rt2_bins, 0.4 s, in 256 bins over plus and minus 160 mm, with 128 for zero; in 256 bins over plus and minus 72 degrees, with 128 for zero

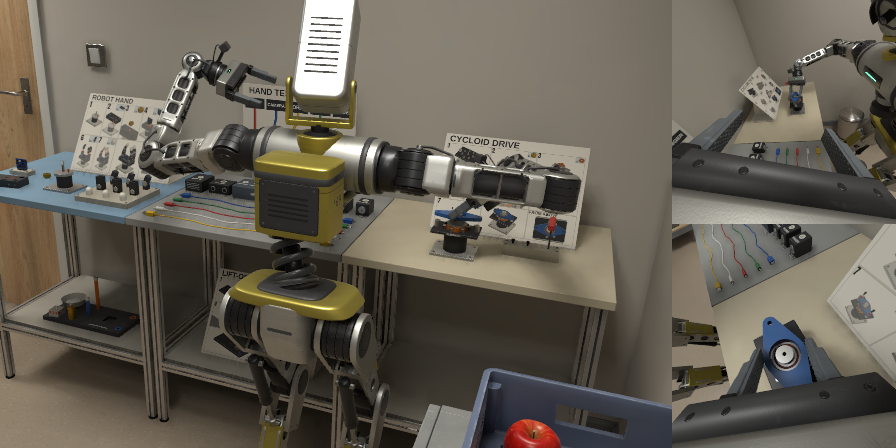R 405 -266 119, 18 68 -71, 97 -26 0, 58. L 340 291 404, 19 -94 -28, -90 -6 -43, 110. Base. Camera -1310 -551 704, 88 33 -35, 36 -93 3

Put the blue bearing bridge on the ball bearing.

0 128 128 126 128 128 128 145 128 128 128 128 128 128 0 128 128 128
